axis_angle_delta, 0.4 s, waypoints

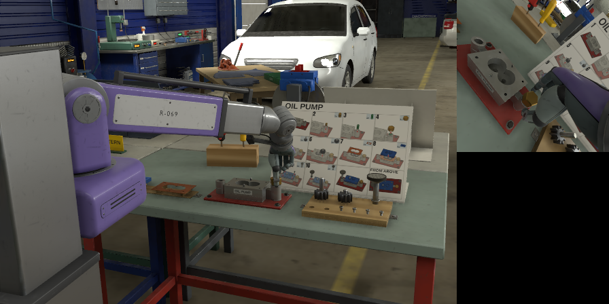R 635 -267 73, -1 -1 -100, 97 26 -1, 22, tips 15 19 122, 15 76 123, 6 36 86, -8 31 78, -18 33 69. Base. Camera -775 -639 563, 90 34 -27, 34 -94 -3

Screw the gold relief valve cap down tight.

position: 0.1 0.0 0.0; rotation: 0.01 -0.01 1.00 54.5; gripper: 2.1; thumb: 0.0 0.0 0.0; index: 0.0 0.0 0.0; middle: 0.0 0.0 0.0; little: 0.0 0.0 0.1
base: -0.1 0.0 0.0
